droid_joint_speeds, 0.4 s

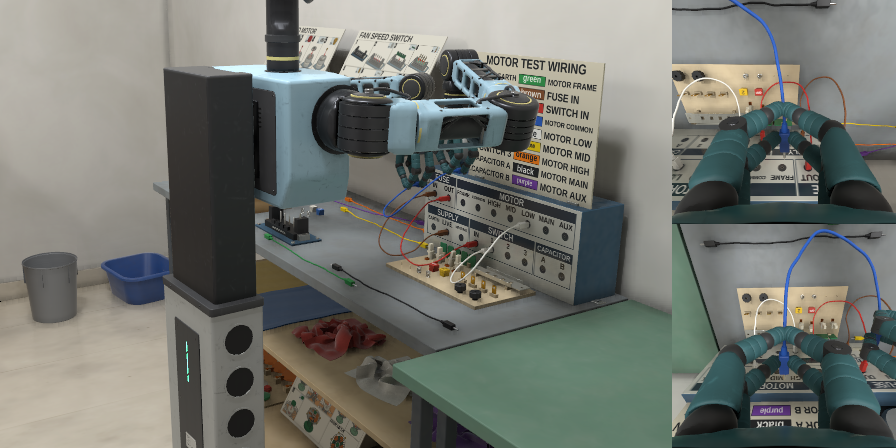R joints 88 20 -75 91 88 -104 -15, 466 -34 1076, 0 0 -100, 7 100 0, 0, tips 18 -4 129, 19 5 130, -19 11 131, -19 -11 131. L joints 85 35 -82 98 87 -95 -31, 478 115 1015, -1 0 -100, 7 100 0, 0, tips 18 3 131, 19 -6 132, -19 -10 131, -19 11 131. Torso joints 740. Base. Camera -730 -1302 1437, 55 79 -27, 82 -57 1

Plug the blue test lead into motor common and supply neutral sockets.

[0.10, 0.03, -0.12, -0.01, 0.09, 0.09, -0.02, 1.00, 0.000, 0.000, 0.000, 0.000, 0.000, 0.000, 0.000, 0.000, 0.000, 0.000, 0.000, 0.000, -0.25, -0.26, -0.17, -0.56, -0.26, 0.35, -0.31, 1.00, 0.000, 0.000, 0.000, 0.000, 0.000, 0.000, 0.000, 0.000, 0.000, 0.000, 0.000, 0.000, 0.003, 0.000, 0.000, 0.000]
